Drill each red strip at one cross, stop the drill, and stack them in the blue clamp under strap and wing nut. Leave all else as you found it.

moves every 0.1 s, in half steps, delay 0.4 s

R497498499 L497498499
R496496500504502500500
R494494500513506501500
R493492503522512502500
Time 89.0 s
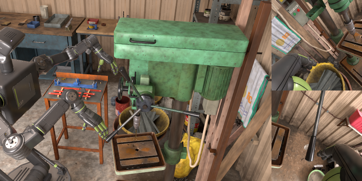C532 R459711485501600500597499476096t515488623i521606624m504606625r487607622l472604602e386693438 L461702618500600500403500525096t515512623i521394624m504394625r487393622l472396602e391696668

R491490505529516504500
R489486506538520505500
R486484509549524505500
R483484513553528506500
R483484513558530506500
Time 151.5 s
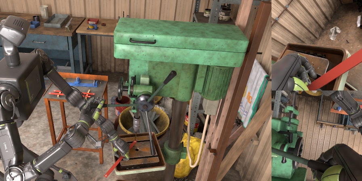C532 R468671492549435558485560579000t517554618i521561625m505544621r488548620l472551609e385725428 L490792514502600503413500549013t517473607i517434608m506456574r490460566l479461559e413727576

hold
hold
L500498500
L502498499
L503496497
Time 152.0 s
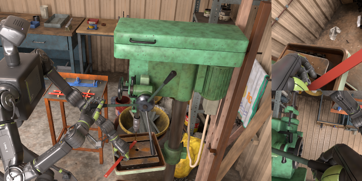C532 R468671492549435558485560579000t517554618i521561625m505544621r488548620l471551609e385725428 L490792514502600503413500549013t517473607i517434608m506456574r490460566l478461560e413727576

Rr500500501 L503496497
Ri499480492 Li500499500
hold
Lt500499500
Rl499500500 Li500498500
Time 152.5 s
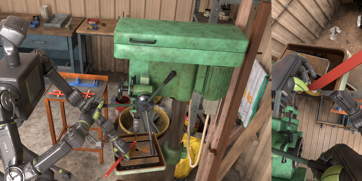C532 R468671492549435558485560579000t517554618i521561625m505544621r488548620l472551609e385725428 L491792514502600504413500548013t517473607i517434608m506456574r490460566l478461560e414726575

Ri500479492
Li500497501
Rl501500500 Li499497501
hold
hold
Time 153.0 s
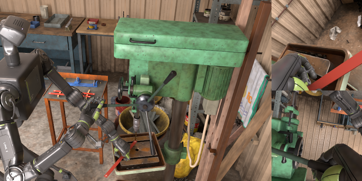C532 R468671492549435558485560579000t517554618i520561625m505544621r488549622l472551609e385725428 L491792514502600504412500548012t517473607i518435607m506456574r490460566l478461560e414726575

Rl501500500 Li499497501
hold
Rt503520488l500499500
Li499496501
Rl499500500
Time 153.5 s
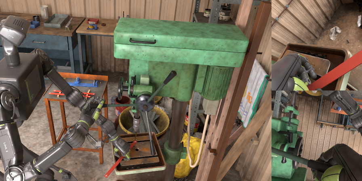C532 R468671493549435558485560579000t517554618i520561625m505544621r488549622l472551609e385725428 L491792514502600504412500548012t517472607i517434607m506456574r490460566l478461560e414726575

hold
Rl500501500
Rl501500500
hold
hold
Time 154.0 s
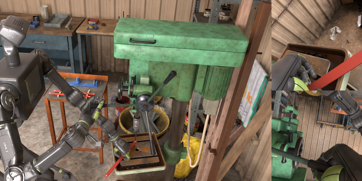C532 R468671492549435558485560579000t517554619i520561625m505544621r488549622l472551609e385725428 L491792514502600504412500548012t517472607i517434607m506456574r490460566l478461560e414726575

Li499496502
hold
hold
Rm500499500l499500500
hold
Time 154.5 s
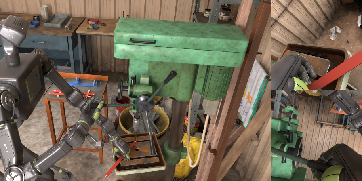C532 R468671492549435558485560579000t517554619i520561625m505544621r488549622l472551609e385725428 L491792514502600504412500548012t517472607i517434607m506456574r490460566l478461560e414726575

Rr500499499l501500500
Rm500498499
hold
Rr500498499l499500500
Rl499499500
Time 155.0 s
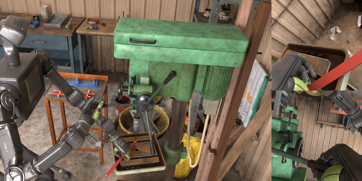C532 R468671492549435558485560579000t517554619i520561625m505544622r488549622l471551609e385725428 L491792514502600504412500548012t517472607i517433608m506456574r490460566l478461560e414726575

Li499497501
Rr500499500l501500500
hold
Rr500500501l500501500
Rr500501500
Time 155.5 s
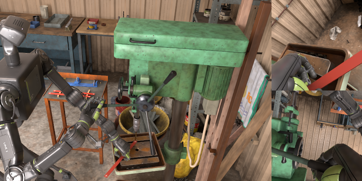C532 R468671492549435558485560579000t517554619i520561625m505544622r488548621l471551609e385725428 L491792514502600504412500548012t517472607i517433608m506456574r490460566l478461560e414726575

Rr500501500l499500500
Rl501499500
Rr501498499 Li500497500
Rl502500500
Rl500501500
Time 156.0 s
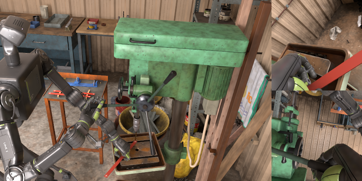C532 R468671492549435558485560579000t517554619i520561625m505544622r487549622l471552609e385725428 L491792514502600504412500548012t517472607i517433608m506456574r490460566l478461560e414726575

Rl499500500
R495504498499500498500r499500500 Lt500501500
R493514498499500492500m500497499l501499500
R493528498499500485500l502500500
R493542498498500477500
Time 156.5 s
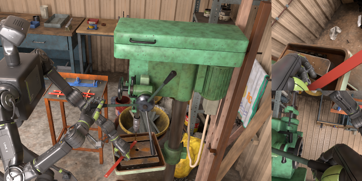C532 R468671492549435558485560579000t517554619i520561625m505544622r488548621l472551609e385725428 L491792514502600504412500548012t517472607i517433607m506456574r490460566l478461560e414726575

R495552498496500472500r501499500l499500500
R497558499495498470500
R499556498497498469500 Li500498501
R501548497498500473500l502500500
R501538497497500480500
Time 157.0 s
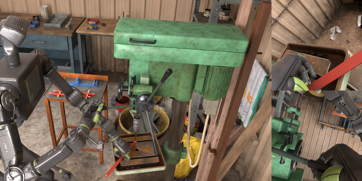C532 R467676493542431559492562578000t517554619i520561625m504543622r487549621l472551609e382729432 L491792514502600504412500548013t517473607i517433607m506456574r490460566l478461560e414726575

R501530497496500484500l500500499
R499524498498500488500
R499516498499500492500l499499500
R497512499m501497498l502499500
R497510497499500498500l502499500 Li499498502
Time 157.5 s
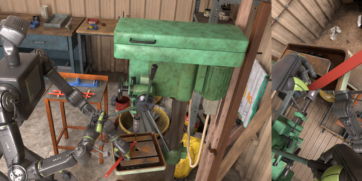C532 R468689493523424561508564577000t517554619i520561625m504543622r488548621l472551610e381734441 L491792514502600504412500548013t517473607i517433608m506456574r490460566l478461560e414726575

R497508497497500497500l501500500 L497498497
R499508496 L495500498
R499508496499500498500 Lt500495500i501505500
R499508496499500498500r499500500 L495500498i501506499
R499508496499500498500 Li501506499
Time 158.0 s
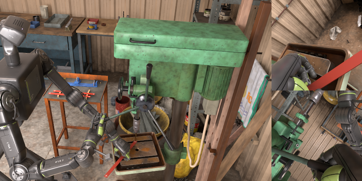C532 R468692493518423561513563577000t518554619i521561625m505544622r488548621l473550609e382735443 L491792514502600504412500548013t517473607i517433608m506456574r490460566l478461560e414726575

R499508496499500498500 Lt500503500i501506499
R499508496497500499500 L498500501t500502500i500502499
R499508496497500497500 Lt500499499i500503498m500500498r500500498l501499498
R499508496 Lt501497498i501504497m500500497r500500497l501500497
R500510496499500498500 Lt501496499i501505498m500500497l501500497
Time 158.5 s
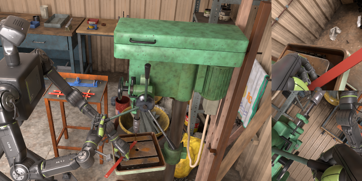C532 R469694493515422561514563577000t518554619i521561625m505544622r487549621l472550609e382735444 L490792514502600503413500549007t517469607i518438608m506456574r490460566l478461560e414726575

R500512496t502520487 Lt501498500i501504499m500500497r500500497l500500497
R500512496497502499500 Lm500500497r500500497
R501514497497502499500r501500501 Lt500498499i500505498m500500497l500499498
R503514497497500499500t501520488r501497499 Lm500500497r500499498l500499498
R502516495497500499500r501498499 Lt501497498i501506497m500500497r500499498
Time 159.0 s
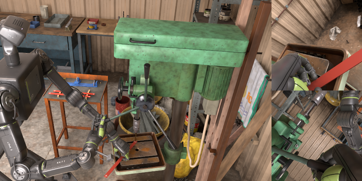C532 R469694493513422561516562576000t518554619i521561625m505544622r487549621l472550609e383735444 L490792514502600503413500549007t517470606i518439608m506456571r490460563l479461557e414726575

R502516495499500498500m499498499r500499499 Li501507497m500500497r500499497l500499498
R502518495499500498500t502521487 Lt501496498m500500497l500499498
R503518497497502499500r500499499l499500500 Lm500499498r500499498
R503518497497502499500 Lm500499498l500499498
R502520495497500499500l499500500 Lr500499499
